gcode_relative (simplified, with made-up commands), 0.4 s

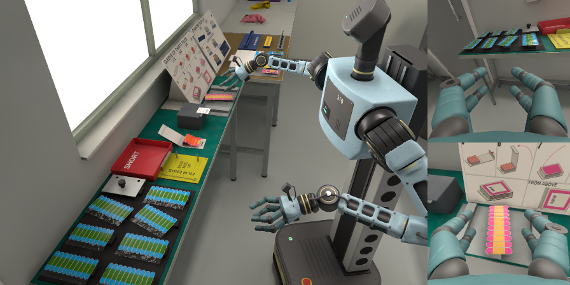R 397 -631 905, 82 -16 -56, -19 -98 0, 84, tips 19 -50 131, 19 50 131, -19 50 131, -19 -50 131. L 422 229 876, 95 -7 -30, -13 -98 -18, 40, tips 19 28 131, 19 -28 131, -19 -28 131, -19 28 131. Base. Camera 606 886 1675, -7 -80 -60, -99 12 -3

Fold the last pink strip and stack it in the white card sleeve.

T1 G91 G1 X0.5 Y0.2 Z-0.2 A0.1 B0.2 C-0.3 S84.1
